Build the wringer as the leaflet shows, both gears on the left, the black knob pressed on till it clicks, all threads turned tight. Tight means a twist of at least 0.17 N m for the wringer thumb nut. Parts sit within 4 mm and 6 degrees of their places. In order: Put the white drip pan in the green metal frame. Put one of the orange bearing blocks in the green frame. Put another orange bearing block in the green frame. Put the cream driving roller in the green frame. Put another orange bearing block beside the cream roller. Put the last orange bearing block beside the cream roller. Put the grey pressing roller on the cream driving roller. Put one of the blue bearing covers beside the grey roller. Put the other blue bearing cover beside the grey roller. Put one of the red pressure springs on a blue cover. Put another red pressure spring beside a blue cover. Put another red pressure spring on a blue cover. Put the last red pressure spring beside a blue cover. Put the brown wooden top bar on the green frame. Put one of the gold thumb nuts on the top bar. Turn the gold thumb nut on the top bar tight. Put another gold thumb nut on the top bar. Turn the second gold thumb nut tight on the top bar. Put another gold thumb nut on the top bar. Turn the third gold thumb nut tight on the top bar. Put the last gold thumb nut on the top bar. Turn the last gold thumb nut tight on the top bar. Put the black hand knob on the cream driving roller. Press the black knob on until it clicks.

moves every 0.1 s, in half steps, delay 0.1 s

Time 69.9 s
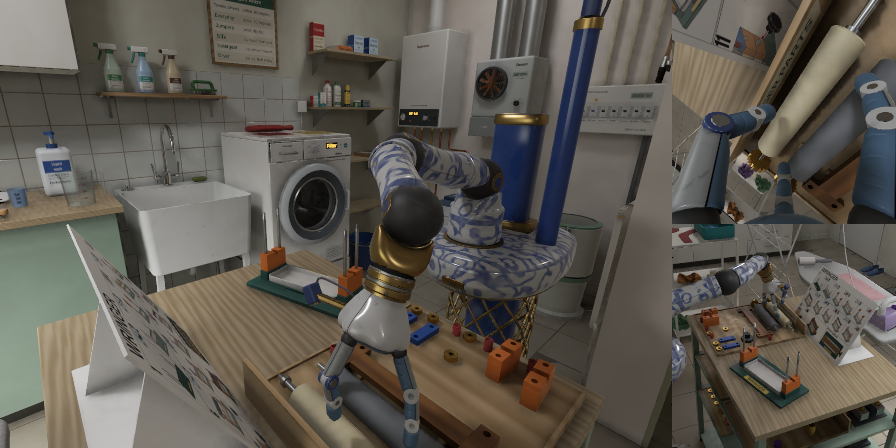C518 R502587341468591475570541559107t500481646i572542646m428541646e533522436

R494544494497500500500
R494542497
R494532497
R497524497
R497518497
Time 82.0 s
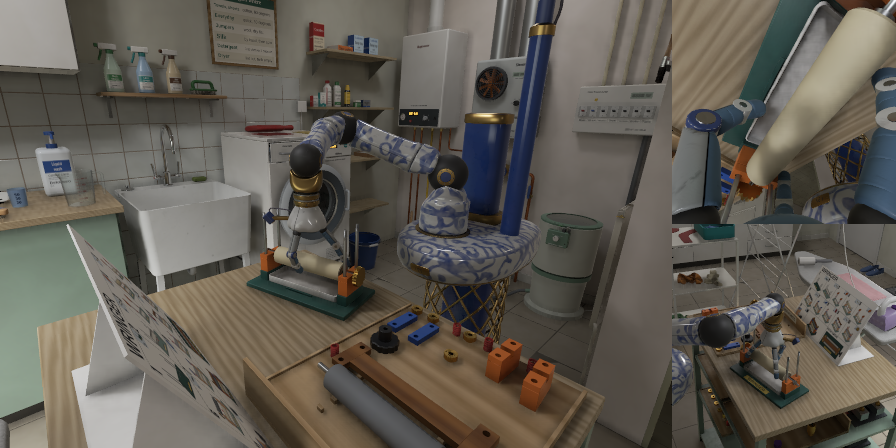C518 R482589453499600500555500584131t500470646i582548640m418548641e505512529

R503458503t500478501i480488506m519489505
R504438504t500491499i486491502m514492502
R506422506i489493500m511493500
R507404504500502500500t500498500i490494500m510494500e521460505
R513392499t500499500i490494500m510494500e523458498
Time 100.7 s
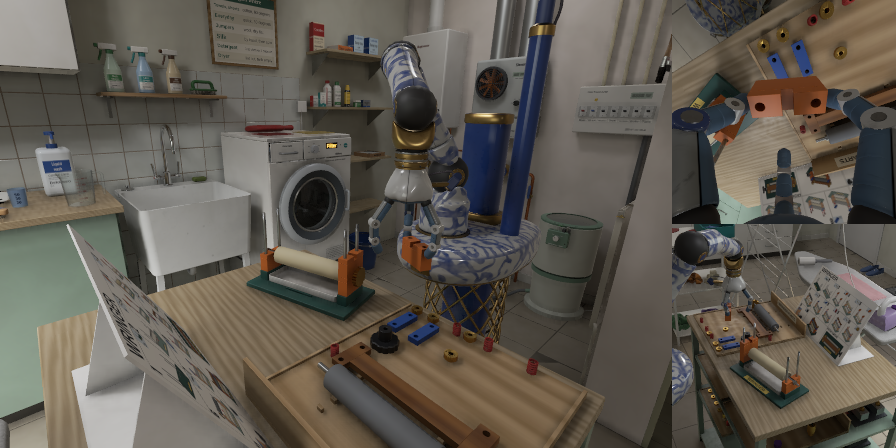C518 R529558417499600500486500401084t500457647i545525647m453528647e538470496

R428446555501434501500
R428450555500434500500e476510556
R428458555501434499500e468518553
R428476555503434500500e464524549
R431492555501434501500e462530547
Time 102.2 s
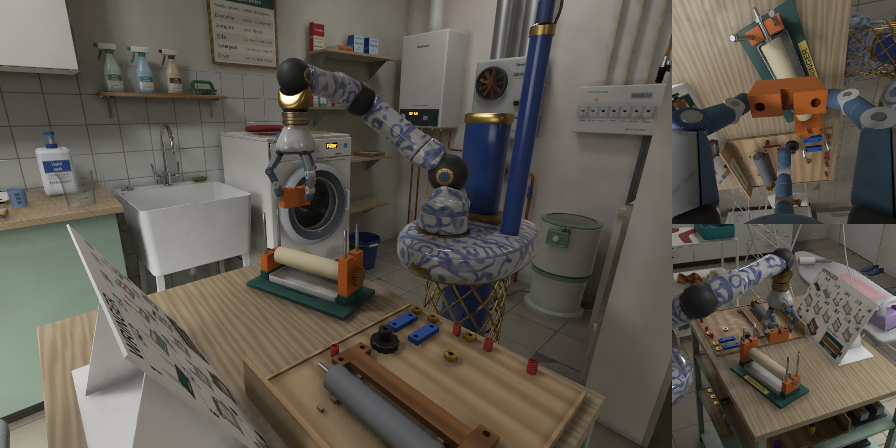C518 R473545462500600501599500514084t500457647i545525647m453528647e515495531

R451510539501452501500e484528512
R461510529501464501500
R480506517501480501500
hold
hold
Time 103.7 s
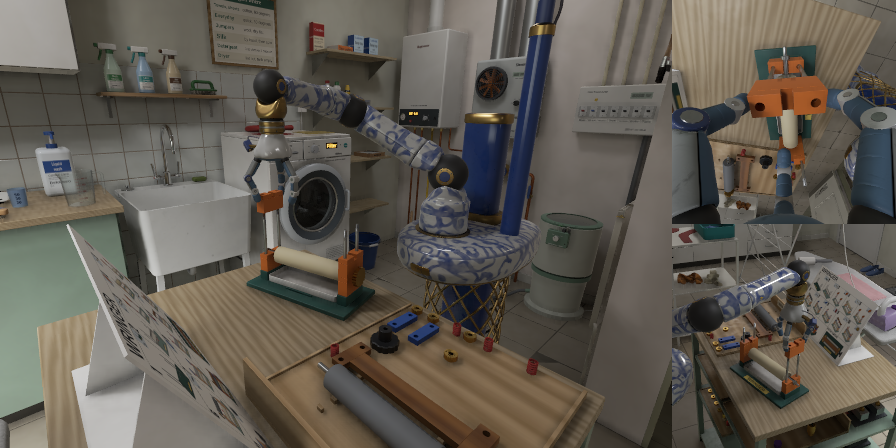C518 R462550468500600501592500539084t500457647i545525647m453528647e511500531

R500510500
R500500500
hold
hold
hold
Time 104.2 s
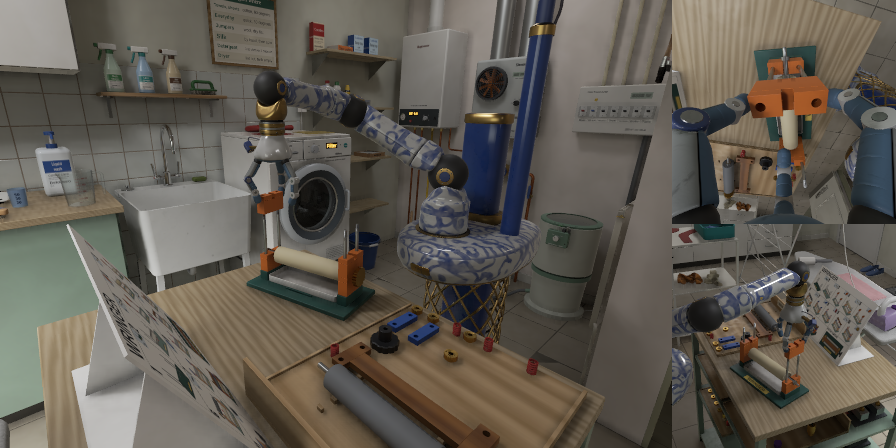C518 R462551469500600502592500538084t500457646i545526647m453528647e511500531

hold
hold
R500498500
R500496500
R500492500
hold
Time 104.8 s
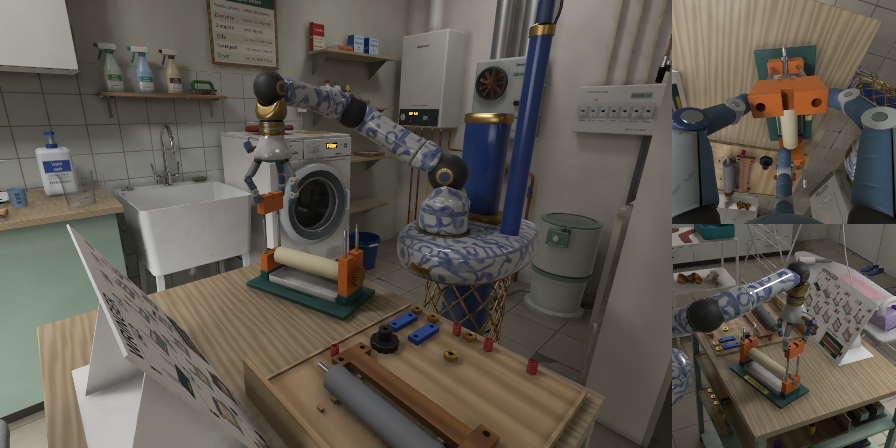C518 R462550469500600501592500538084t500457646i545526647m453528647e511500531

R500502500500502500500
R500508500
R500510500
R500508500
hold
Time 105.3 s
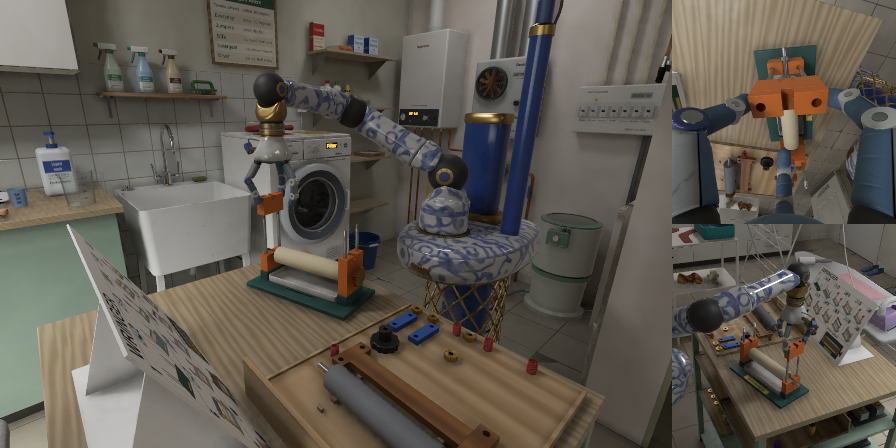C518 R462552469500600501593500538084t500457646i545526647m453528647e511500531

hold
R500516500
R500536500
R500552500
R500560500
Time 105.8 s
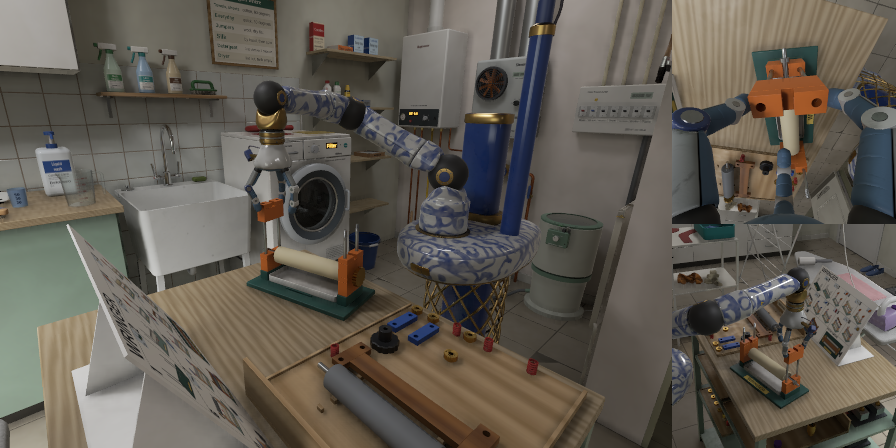C518 R462559469500600501593499538084t500457646i546526647m453528647e510503532

R500566500e486530508
R497566500e486534508
R499558501500500500500e489526505
R500546500e491520505
R500534500
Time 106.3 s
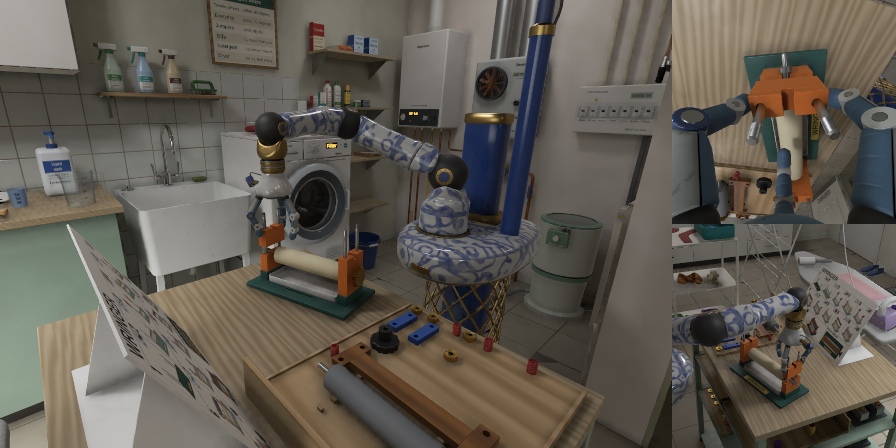C518 R461575469500600502593499538084t500458646i546526647m453528647e507510534

R500522500
R500510500
hold
hold
Rt500499500i491491499
Rt500501500i500500501
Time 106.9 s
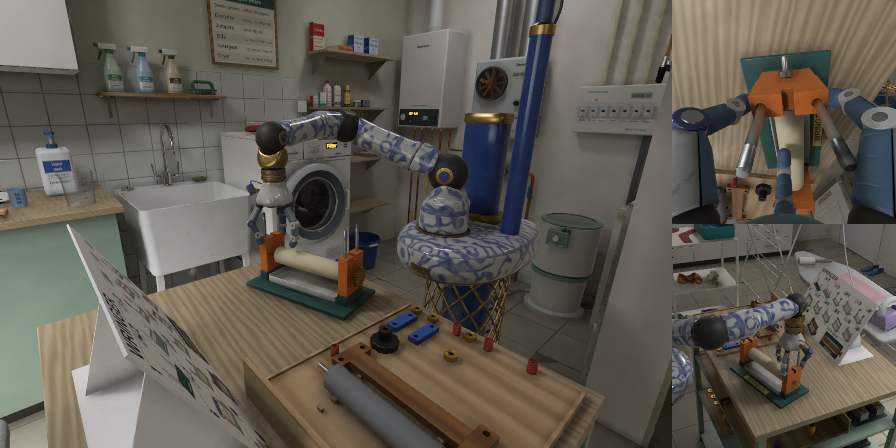C518 R462578469500600501593499538084t500458646i546526647m453528647e507511535

Rt500499500i501500500m499501500
Ri502501500m498501500
Rt500498500i502500500m497502500
Rt500497500i502500500m497502500
Rt500489500i505502500m495502500
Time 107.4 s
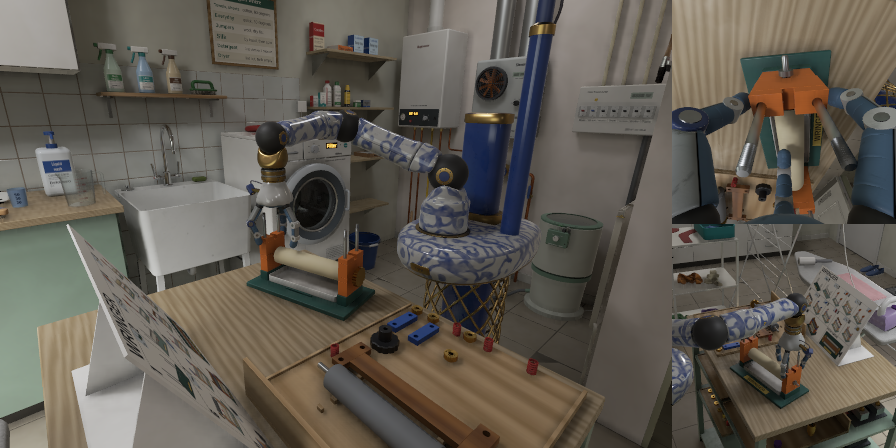C518 R461578469500600501593499538090t500454647i548528647m450529647e507511535

Ri506503499m498501500
Ri504502500m500499500
Ri501501500m502499500
Ri498499500m503498500
R500498500i496498500m503498500
R500490500i496498500
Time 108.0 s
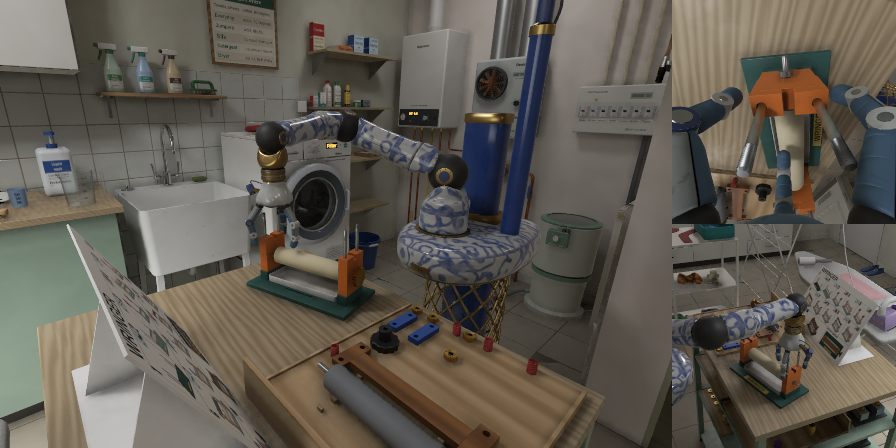C518 R461578469500600501593499538099t500445647i551529647m450528647e507511535

R500476500
R500458500m501500500
R500440500
R501422499e512472489
R501404499e513468485
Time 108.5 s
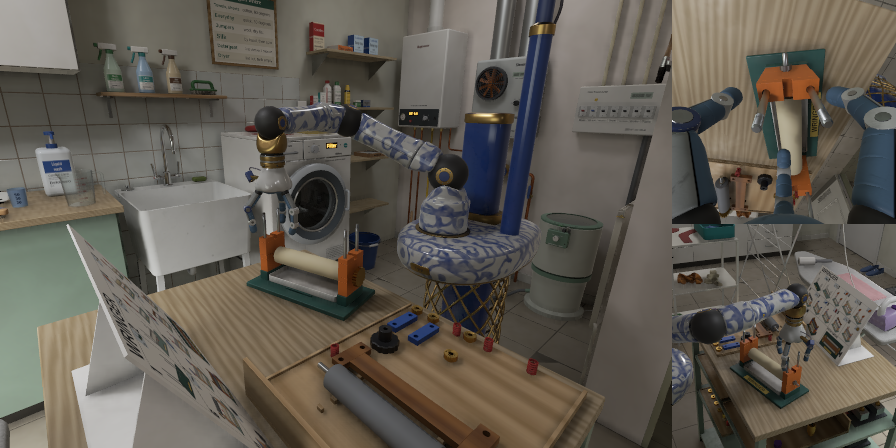C518 R461564469500600501593500538096t500444647i549528647m452528647e509505533

R510408482
R525426451500496500500
R540456420499494501500
R552492398497492503500e491490445
R559516388497490503500e486502439
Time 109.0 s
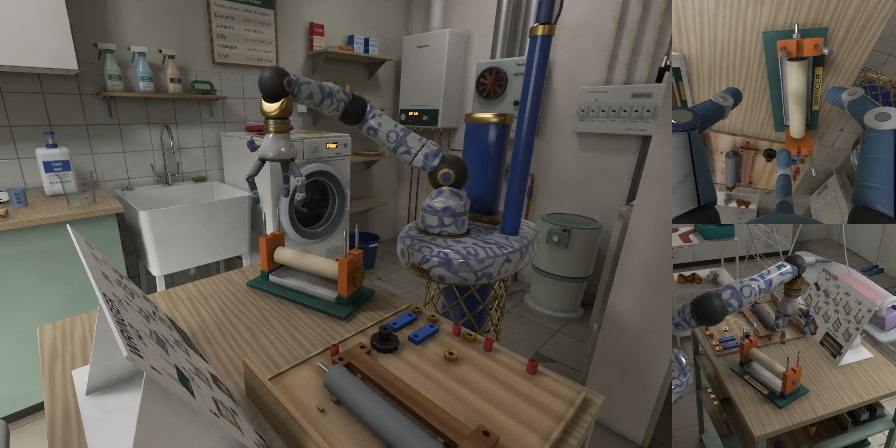C518 R469549453499600500591501541096t500444647i549528647m452528647e510498522

R559526385497490503500e486506433
R559530385497492503500e489508428
R559532388496492504500e492508422
R559534388496490504500e495512419
R559536388496490504500e497518414
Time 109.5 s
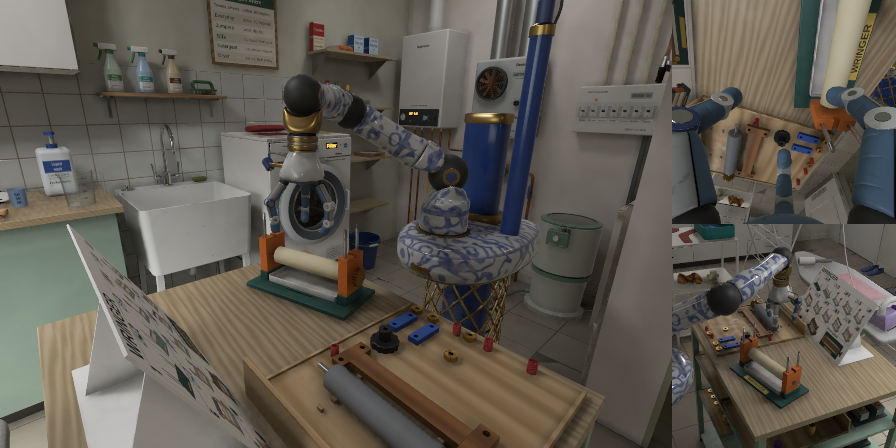C518 R485557422495600498587505549096t500444647i549528647m452528647e507500502

R557538389496492504500e502522412
R556542391496492504500e508524407
R554546392496492504500e512528405
R554548392496492504500e519532404
R554550392497492506500e527536402
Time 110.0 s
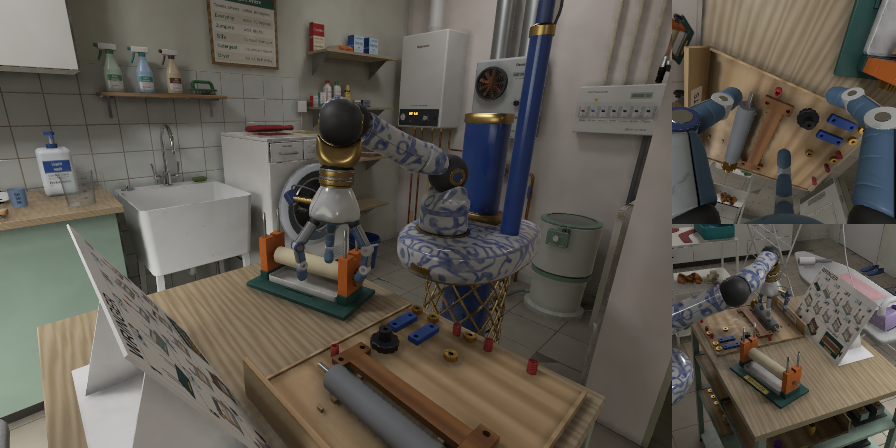C518 R499569392492600495583509555096t500444647i549528647m452528647e510507476

R554552392497490506500e534540403
R553554396496492504500e540544406
R549554403496492504500e547544413
R543550412496492504500e550546419
R537544423497494503500
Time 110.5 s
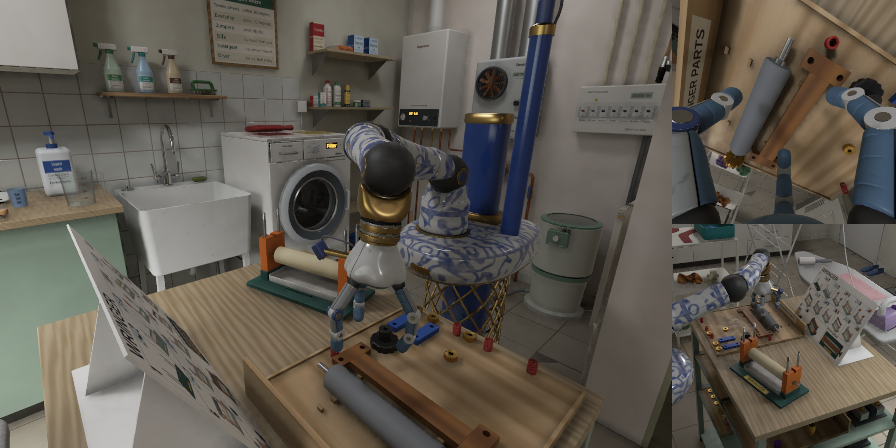C518 R513583365489599493578513562096t500444647i549528647m452528647e522519451

R530536438497496503500
R524528452497496503500
R513520471
R504508487
R500502497499500501500
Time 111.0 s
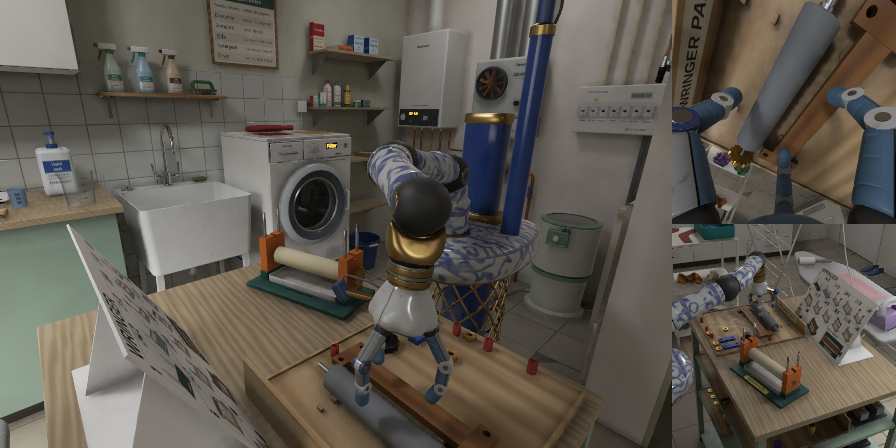C518 R519589354488599492576514564096t500444647i549528647m452528647e532526440

hold
hold
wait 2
R497498500
hold
R500498500
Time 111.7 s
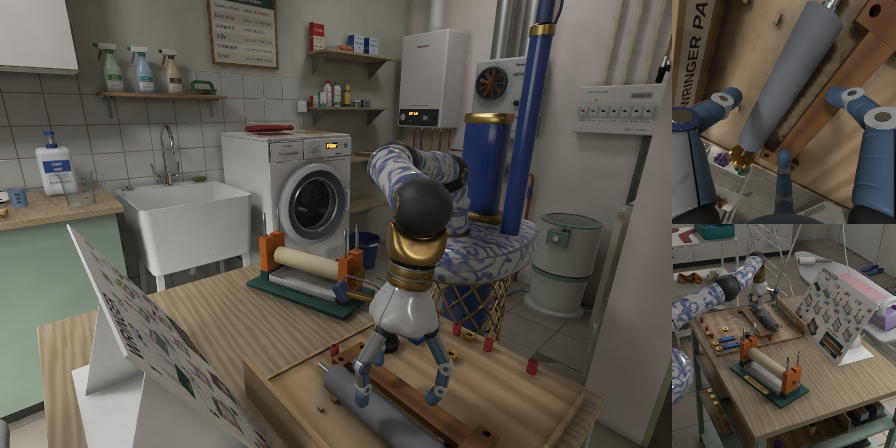C518 R518589354488599491576515564096t500444647i549528647m452528647e532526440

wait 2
R500500500t500502500i498499500m502499500
R500502500t500507500i493496500m507496500
Rt500499500i499500500m501499500
R500506500t500511499i485492498m515491498
R499520499t500501500i498499500m502499500
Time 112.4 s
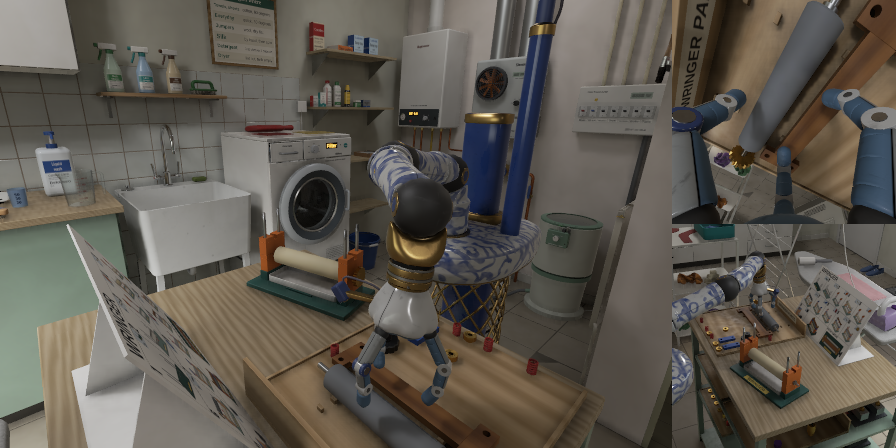C518 R518590354488599491576515564086t500448647i544525647m457525647e532526440

R497536497t500503500i496497500m504498500
R497542497t500505500i494496500m506497500
R497540497t500522496i474485493m526485493
R497532497t500501500i500501500m499500500
R496524499t500496501i507504501m493504501
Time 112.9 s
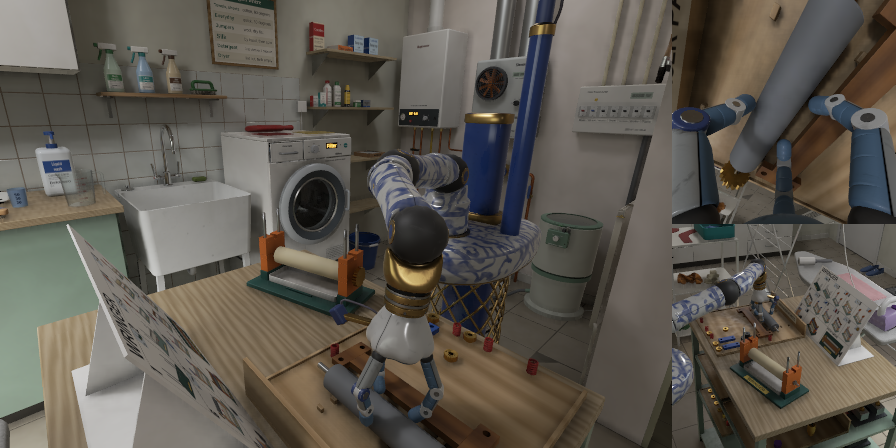C518 R517599353488599491576515564049t500462645i526516644m475516644e532531439

R500518500t500492502i515508503m484508503
Rm492504501
Rt500499500i502501500m498501500
Rt500501500
Rt500510500i491495500m509495500
Ri485491502m514492502
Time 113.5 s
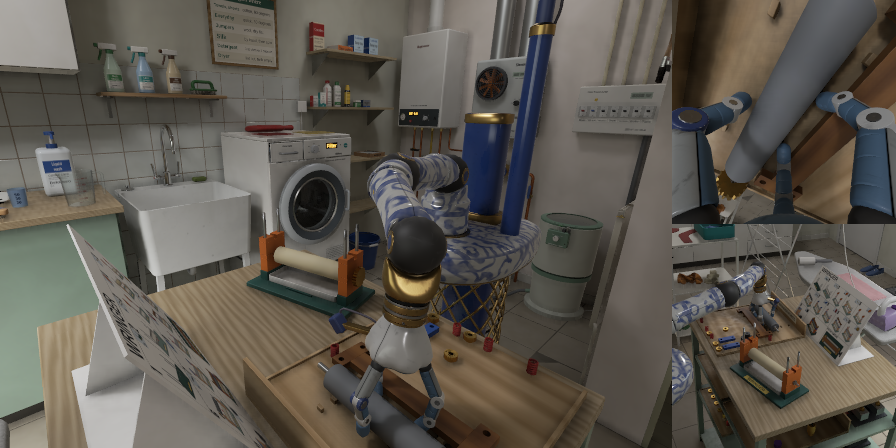C518 R517602353488599491576515564075t500455647i539523647m461523647e532532439

Ri485492502m514492502
Rt500508499i485491500m515492500
Rt500511497i483490497m517490498
Rt500514496i482488495m517489496
Rt500517495i482486494m517487495
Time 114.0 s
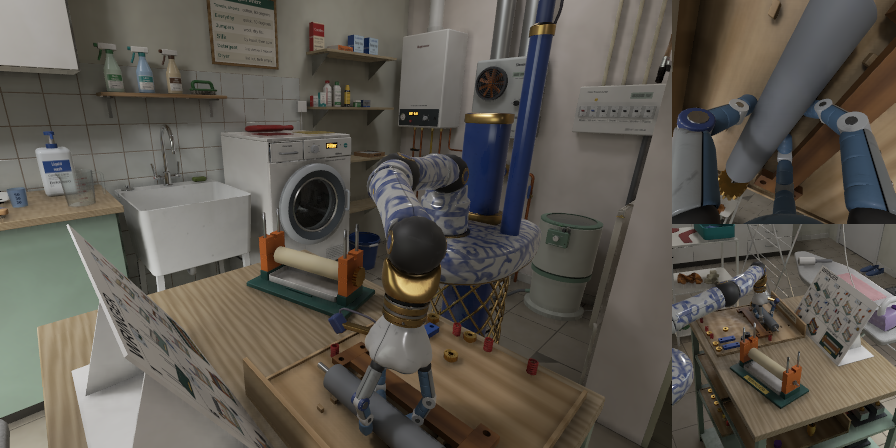C518 R517602353488599491576515564044t500461647i521515649m479515649e532532439

Rt500520493i483482491m517484492
Rt500523492i483479488
Rt500526491i485476487
Rt500529490i488474487
hold
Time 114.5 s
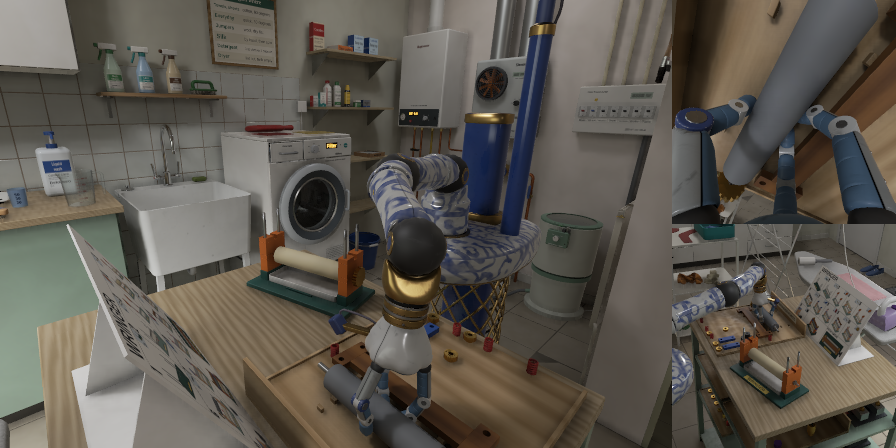C518 R517602353488599492576515564035t500460647i514512648m486512648e532532439

hold
Rt500505500i501496499
Rt500508500i502494498
R500494500t500512499i502491496
Rt500519496i501489495
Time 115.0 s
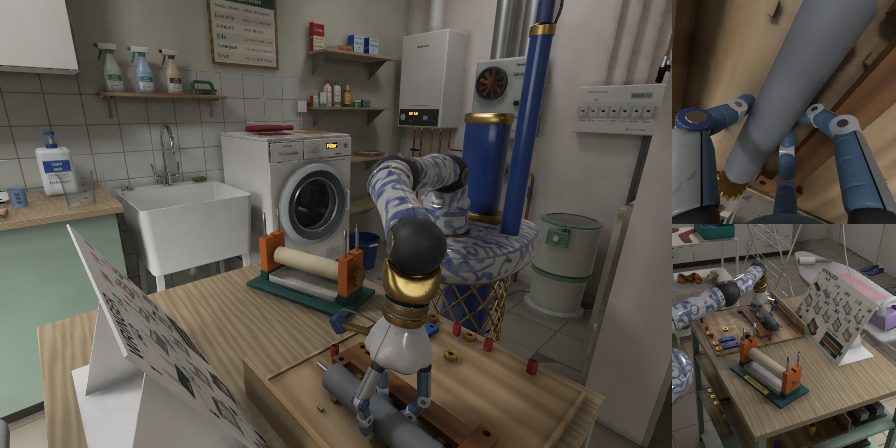C518 R517602353488599492576515564036t500458648i516511647m489511647e532532439

Rt500525493i498489495
Rt500530490i495489496
hold
R501494501
R503478503t500506499i496498501e496492507
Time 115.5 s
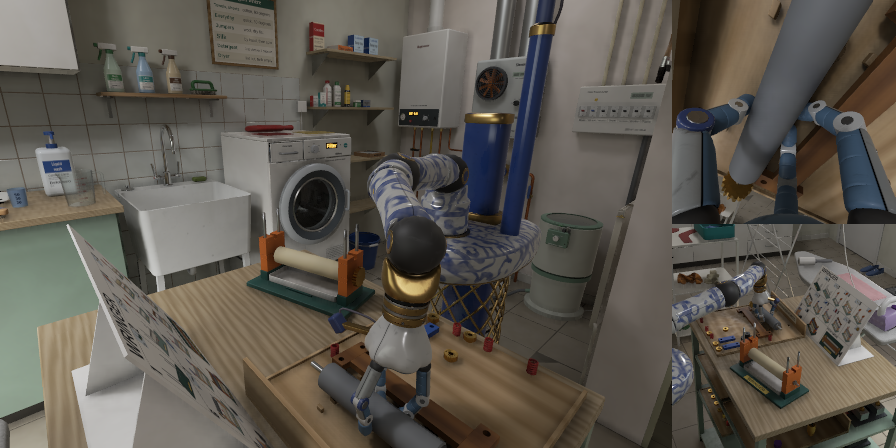C518 R517601353488599491576515563035t500460647i518510646m491513646e532532439

R503458509t500509498i492496500e490480513
R497446528500498500500t500513497i489494499e471464528
R488440551501496499500t500519495i487492497e452454549
R477440572501494499500t500524493i488490495
R473442584503494497500t500528490i491489493
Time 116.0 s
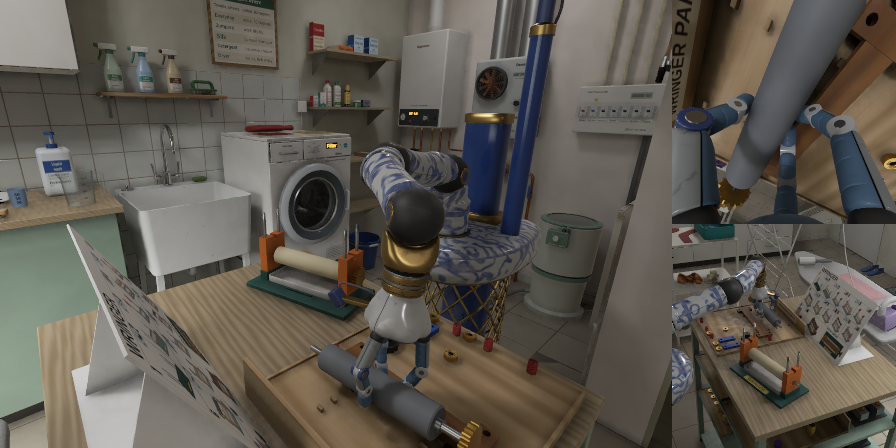C518 R516590360488599491574515565032t500459648i512510649m491511646e523522449

R471446591503492497500
R470448593504492499500
R470450596506492497500t500506500i506495498e460462585
R470450596504492496500t500508500i509492496
R468452597504492496500t500511500i513489496
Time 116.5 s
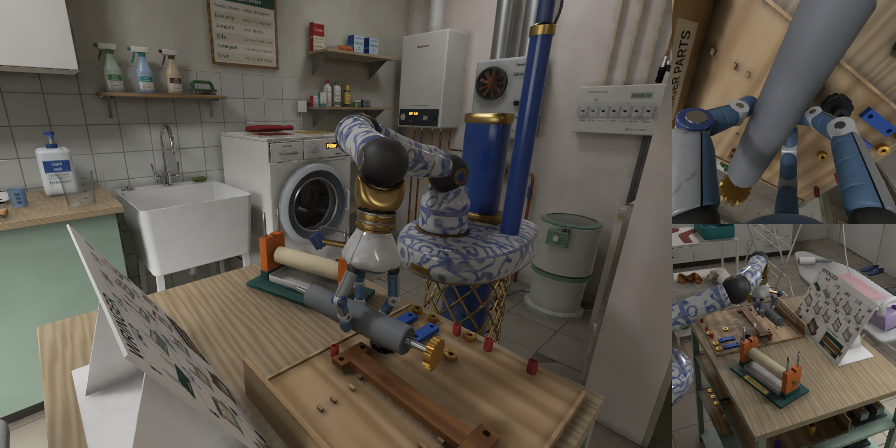C518 R509577385490599493570512571033t500460647i514512647m491513646e511510472

R470452596504494496500t500518498i510489496
R470452596504494496500t500525495i504491499e484472587
R470452596506492497500t500530490i496494501e488478586
R470452596506492497500
R470454596503492497500
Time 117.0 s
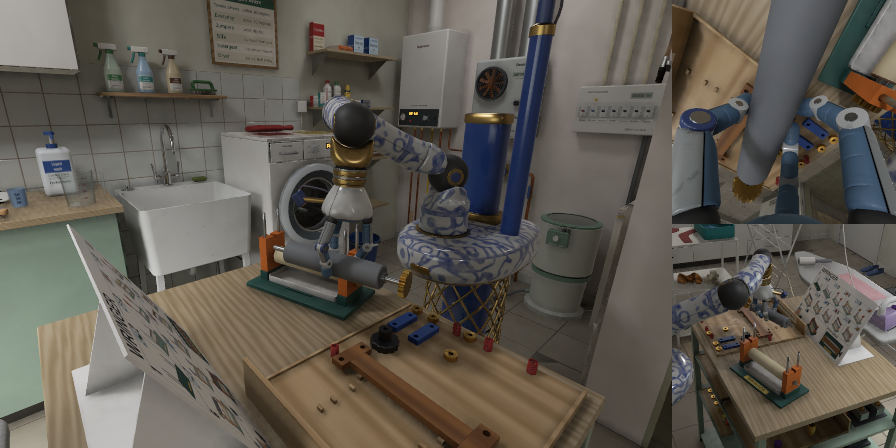C518 R501565410493600496565507575036t500460648i522508647m496513645e507502496

R470454596503492497500t500505498i491499499
R468452597504492496500t500506497i485497497
R470452596504492496500t500509496i486496496e508490578
R470456596504492496500t500516495i492495498m505487495e510496577
R470464596503492497500t500522493i500496500e513498574
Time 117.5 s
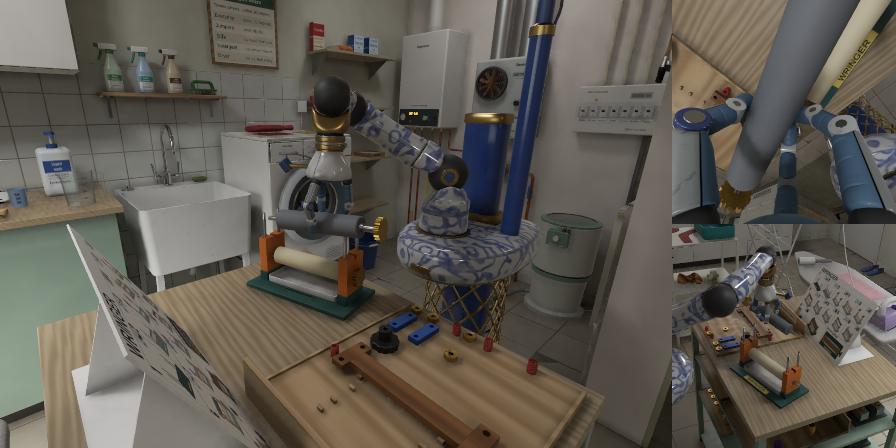C518 R493553436496600498560504580031t500457647i511510647m492511646e509498519

R470474593503494497500t500527492i502496501m505489495
R474500580503494497500
R479526562504496499500
R486536541503496500500t500503501i498494499
R492530527t500505501i495494498
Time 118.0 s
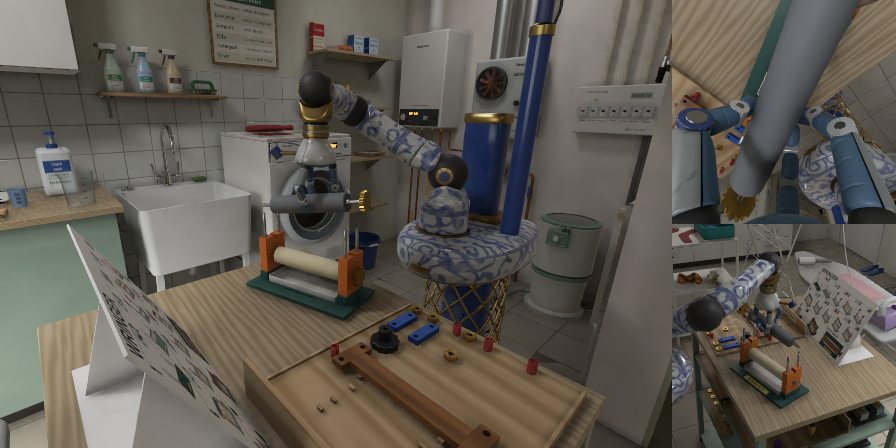C518 R487554457498600501556500583032t500462646i513513649m493515646e512501534

R495516515t500507501i493495498
Rt500514498i492497497
Rt500521495
Rt500526491i497497498
hold
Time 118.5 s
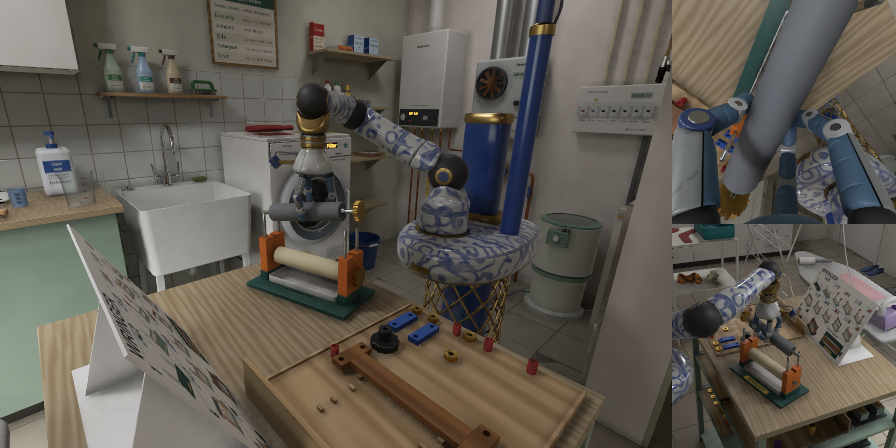C518 R486557459498600501555500584030t500459648i507512647m492512646e512502536

hold
R501498499t500504499
R501500499t500505498
Rt500507498
Rt500514497
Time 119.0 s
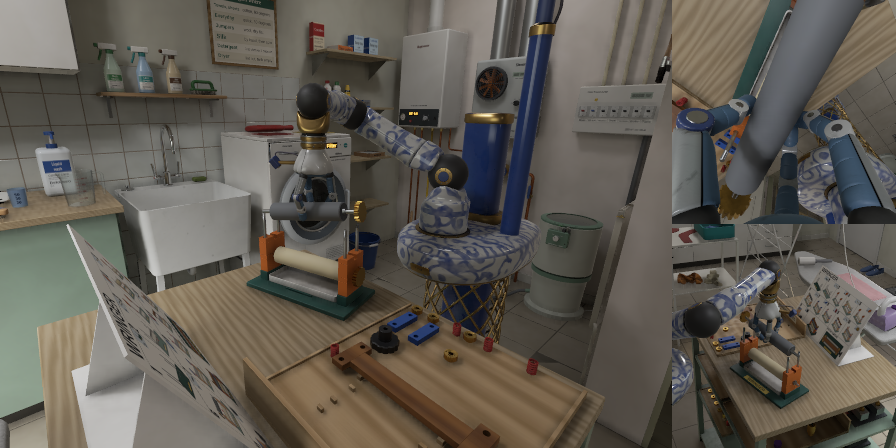C518 R486557459498600501555500584030t500458647i508512647m492511646e512502536

Rt500520495
Rt500525493i497497498
R503498500503502506500
R506500497510508516500
R509510497512510519500t500503500
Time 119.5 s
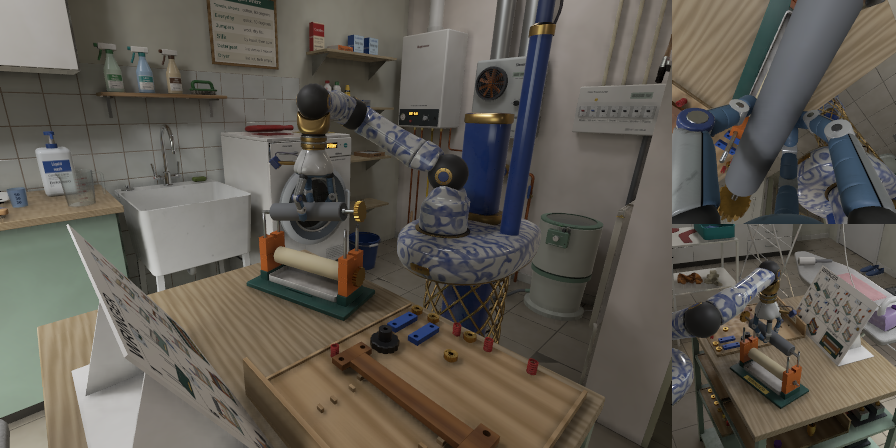C518 R486558459496600503556500583031t500462647i508514647m492514646e513499534

R507522496511508517500t500505499e502488484
R503538497507506513500t500507499
R501550499t500514497
R503552500t500520495
R501544501t500525493
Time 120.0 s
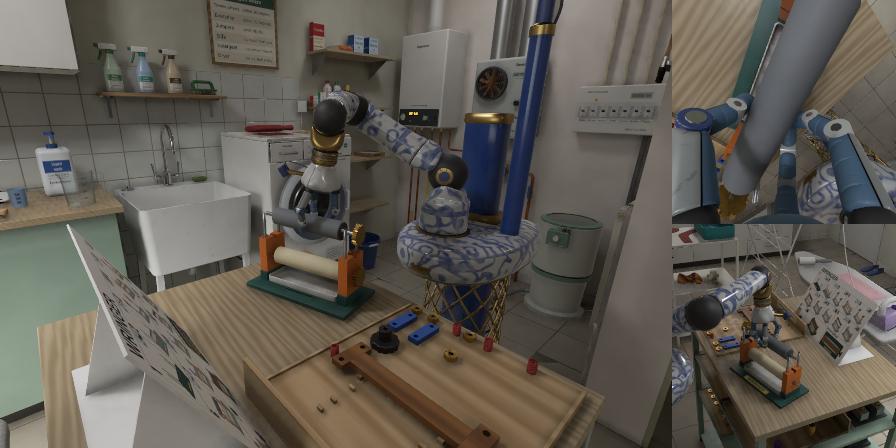C518 R487568459485598511561501579030t500458648i507511647m492511646e511500531

R500528500
R503512500
Rt500503499
R500496500t500505498
Rt500507498
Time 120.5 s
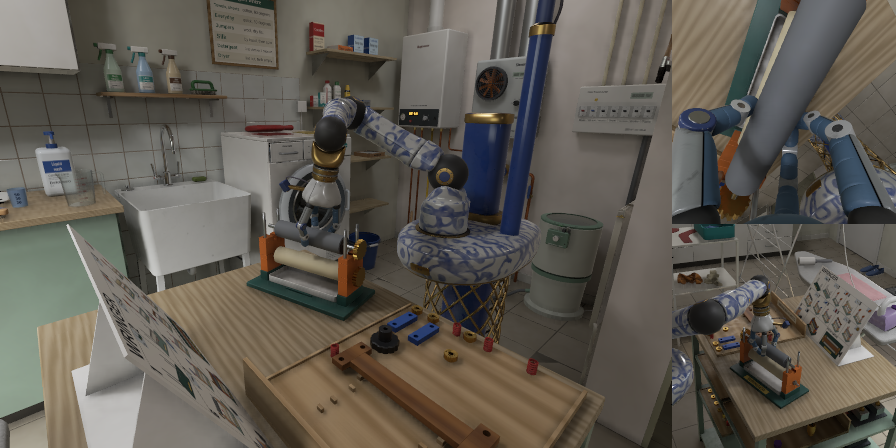C518 R487573459485598510561501580031t500460647i507513647m492513646e510501532

R499498499t500514496
R499502499499498499500t500520495
R497506497497496497500t500525493
R497508497
R499508499
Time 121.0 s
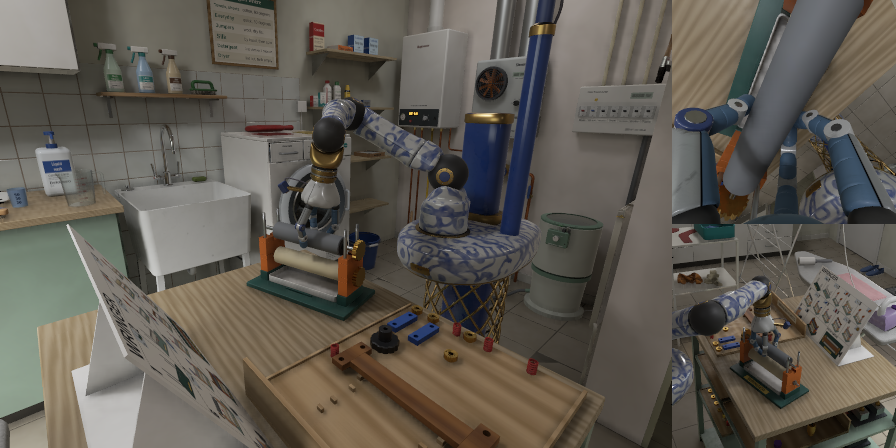C518 R486575458486599509559501581030t500461647i507513647m492513646e510503532

R500508500t500503500
R501508501t500505499
R501508501t500507499e496512501
R500508500t500514497e494512500
R500508500t500519495
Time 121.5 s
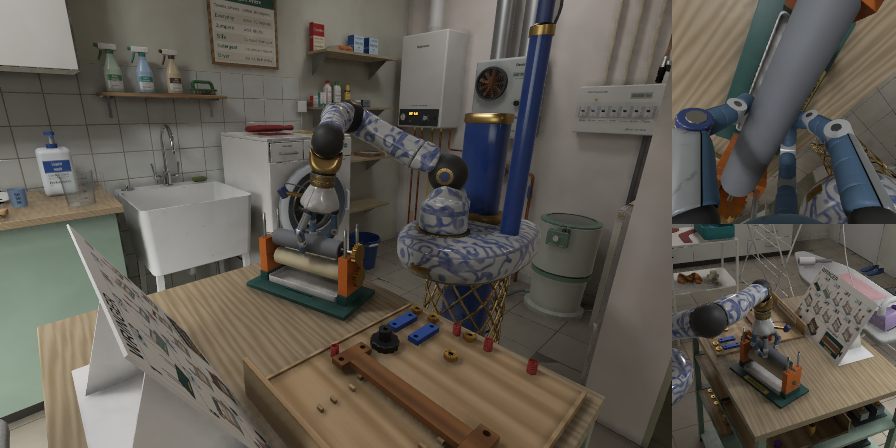C518 R486578458486599509559501581030t500458648i507512647m492511646e509505532

R500510500t500524493
hold
R500502500
Rt500503499
Rt500505499
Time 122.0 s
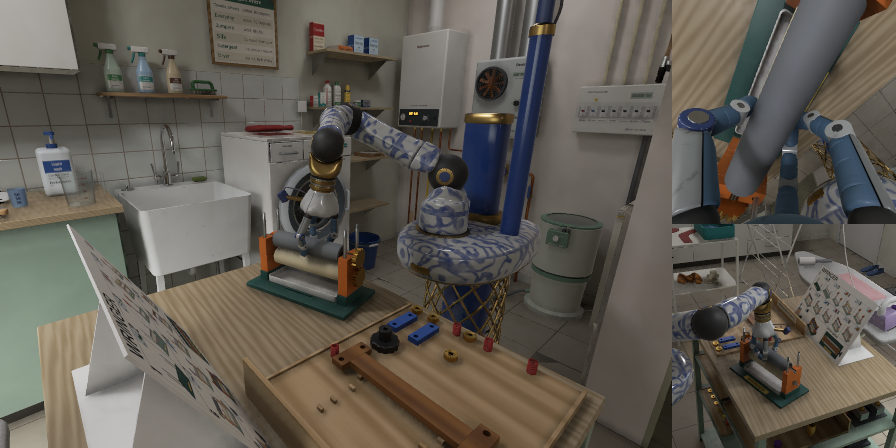C518 R486580458486599509559501581030t500462647i507514647m492513646e508506532

Rt500507499m506489495
Rt500506499i499499499m502495498
Rt500503499i500502500m500502500
Rt500501499i501502500m499502500
Ri502502500m498502500
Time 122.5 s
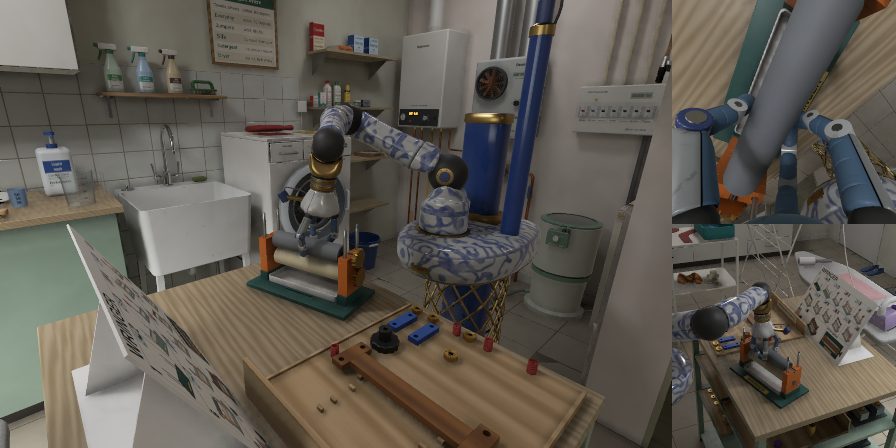C518 R486579458486599509559501581032t500459647i507514647m492513646e508506532

R500500500t500499500i503501500m497501500
Rt500498500i504502500m496501500
Rt500492500i513503500m485504501
Rt500487500i523507500m476507501
Rt500484500i528509500m473509501
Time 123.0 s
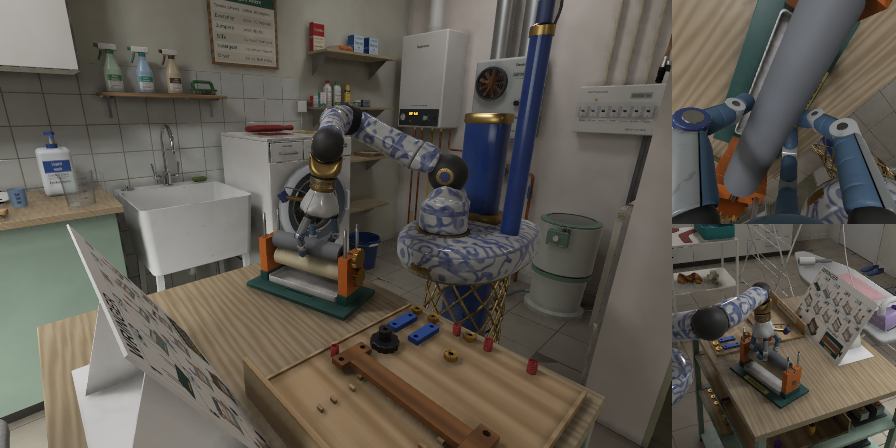C518 R486580458486599509559501581045t500454647i515516647m484516646e508506532

Ri523508500m479507500
Rt500495500
Rt500501500i506502500
Rt500503500
R501498499t500504500
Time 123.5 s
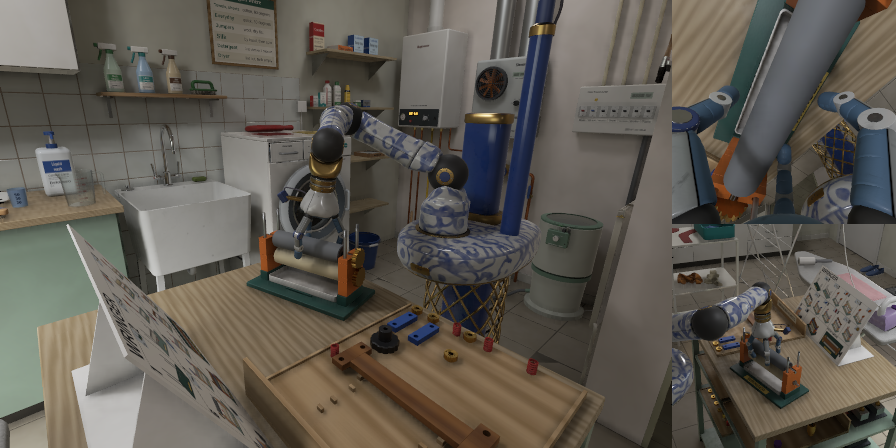C518 R486580458486599509559501581086t500443647i541525647m459524647e508506532

R501490499t500505500
R500478500t500505500
R506466497t500505500
R514454489t500505500
R524440482499502499500
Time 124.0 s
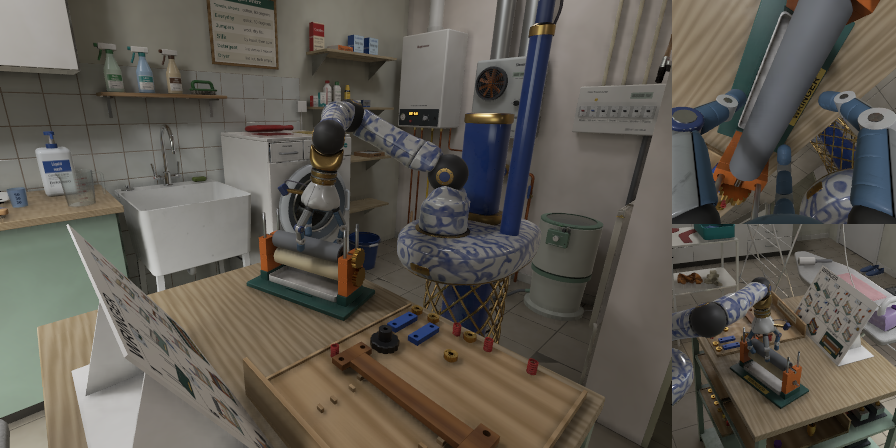C518 R488573457486599509559501581082t500450647i541525647m459524647e510502531

R530428479497504497500e513472488
R539418474497506497500e515468480
R546410467499506496500e519460471
R563428453497508494500e516462462
R582462441494510494500e509472452
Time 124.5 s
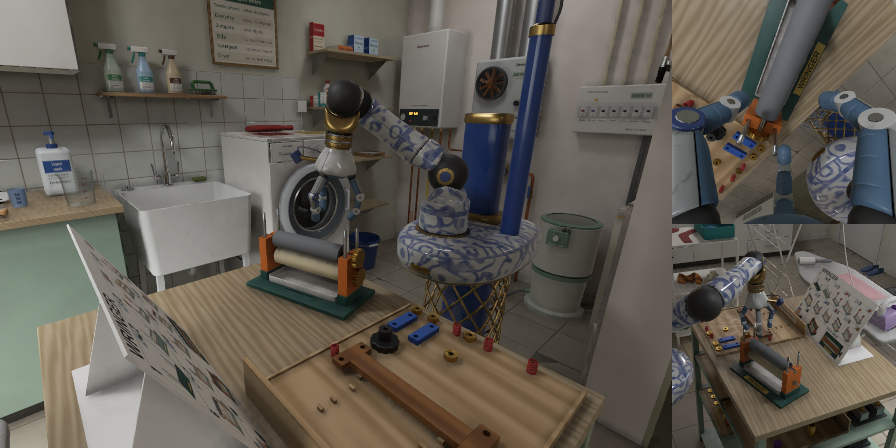C518 R500552449489599507564502577080t500452647i541525647m459524647e515492525

R593494433496512493500e505480445
R596518433496512493500e501486441
R585548441496512493500e494498445
R567580452494510494500e487512449
R556600460494508494500e480524450
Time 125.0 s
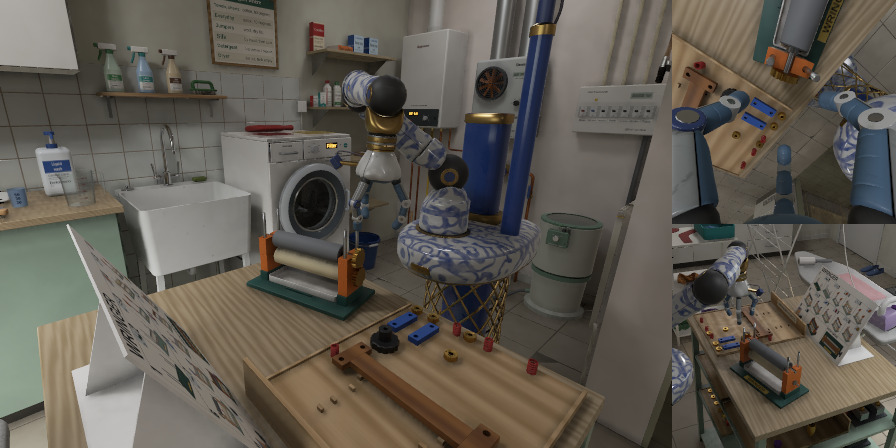C518 R522560432494600504572502570080t500452647i541525647m459524647e514490510

R552604464496506496500e477530447
R547602468496506496500
R543596470496506496500
R537582475497504497500
R532568478497504497500
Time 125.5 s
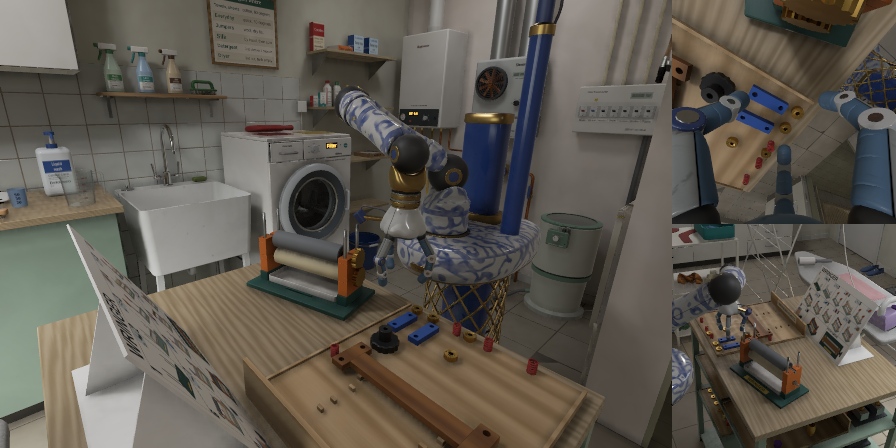C518 R534586423497600502575501566080t500452647i541525647m459524647e510497494

R526554484e491528467
R519542488
R511524492499502499500
R504508496
hold
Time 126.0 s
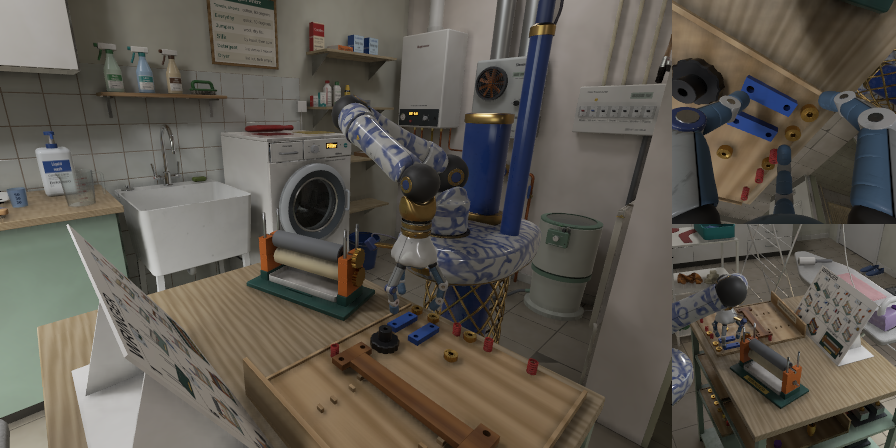C518 R539595420499600501577500564080t500452647i541525647m459524647e509502488

hold
Rt500485500i490493500m510494500
R501500501t500481500i482489500m517490500
Rm517490500
hold
hold
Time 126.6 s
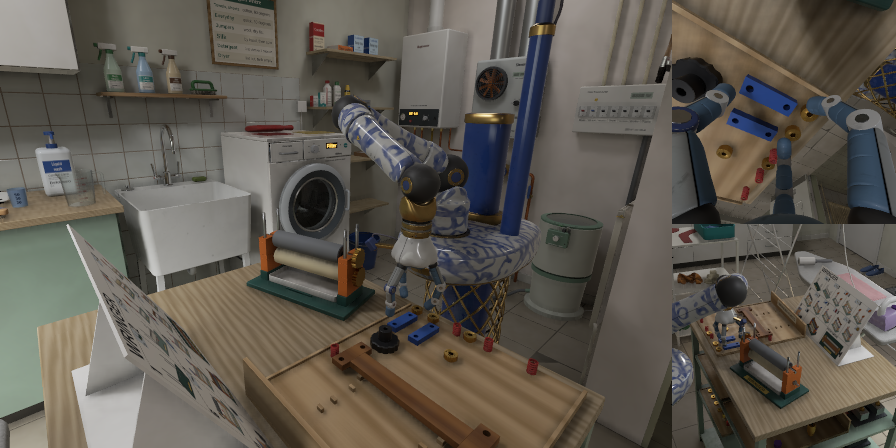C518 R539595420499600501577501564069t500434647i526515647m474516647e509502488

hold
hold
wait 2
R500514500
R500528500
R499532499
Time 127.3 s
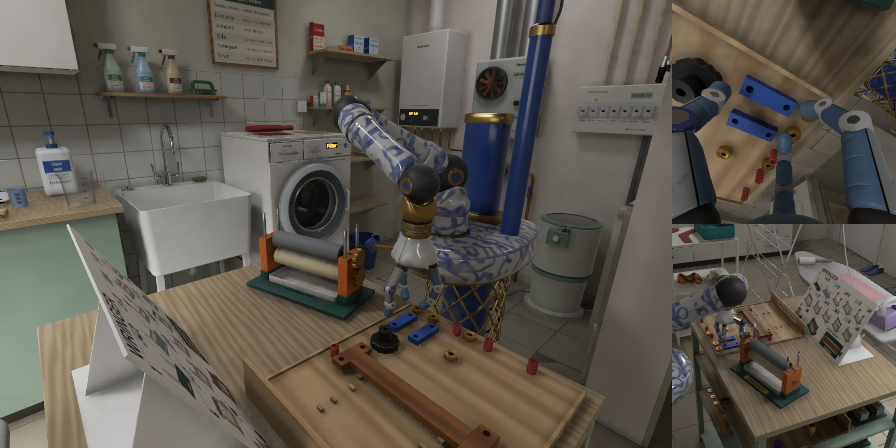C518 R539597420499600501577500564065t500433647i524514647m477514647e508503487

R499528499499500501500
R500524500
R501518501
R500510500
hold
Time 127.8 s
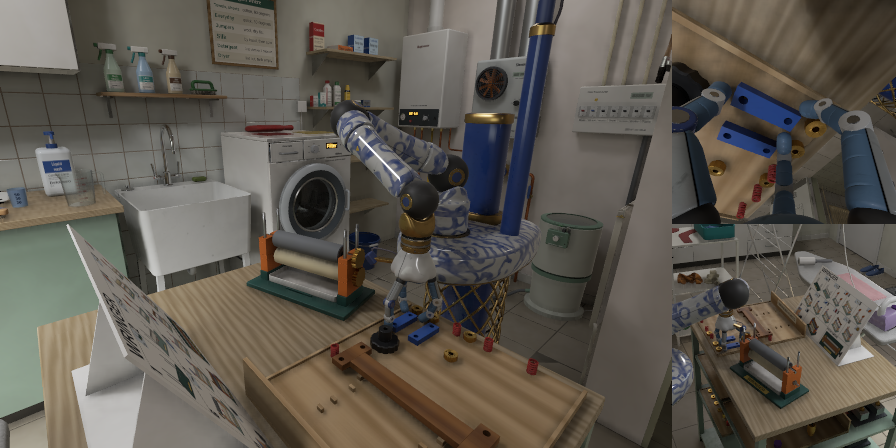C518 R539604420498600500577501564065t500433647i524514647m477514647e508506485

R500500500
hold
Rt500507500i501500500m508495500
Ri491495501m508495502
Ri492495502m508495502
Ri492495502m508495501
